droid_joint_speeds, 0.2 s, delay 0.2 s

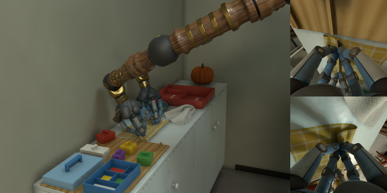R joints -32 69 109 47 98 86 25, 707 -75 787, -37 20 -91, -63 66 41, 2, tips 0 -10 180, 12 3 180, 0 11 181, -8 0 183. L joints 18 65 -100 47 99 -78 -107, 708 88 786, -36 -21 -91, 63 67 -40, 0, tips 0 8 180, 13 -4 180, 0 -9 180, -12 0 182. Torso joints 444. Base. Camera 59 1326 1391, 43 -86 -29, -90 -44 -4

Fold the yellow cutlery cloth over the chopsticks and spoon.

[0.01, 0.00, 0.00, -0.01, 0.00, 0.00, 0.01, 1.00, 0.000, -0.010, 0.005, 0.014, -0.001, 0.006, 0.001, 0.014, 0.005, -0.017, 0.001, 0.007, 0.00, 0.00, 0.00, 0.00, 0.00, 0.00, 0.00, 1.00, 0.000, 0.017, 0.005, 0.016, 0.001, 0.007, 0.000, -0.017, 0.004, -0.019, -0.002, 0.006, 0.000, 0.000, 0.000, 0.00]
